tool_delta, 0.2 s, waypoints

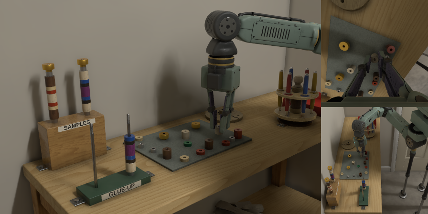R 144 326 882, 0 100 0, 85 0 -53, 18. Camera 374, -1 30 95, 100 2 0

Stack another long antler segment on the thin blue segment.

R495499462500500499482
